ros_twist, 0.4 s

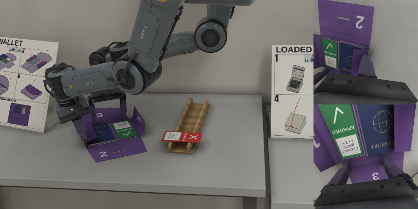R 456 -134 813, 0 0 -100, 78 63 0, 94. L 458 31 831, -17 -14 -98, 73 64 -22, 0. Base. Camera -360 1237 1585, 38 -82 -42, -92 -39 -6

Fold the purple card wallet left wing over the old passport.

right_twist: {linear: {x: 0.000, y: 0.000, z: 0.000}, angular: {x: 0.00, y: 0.00, z: 0.00}}
right_gripper: {position: 0.094}
left_twist: {linear: {x: -0.004, y: -0.006, z: -0.001}, angular: {x: 0.07, y: -0.09, z: 0.00}}
left_gripper: {position: 0.001}
cmd_vel: {linear: {x: 0.000, y: 0.000}, angular: {z: 0.000}}
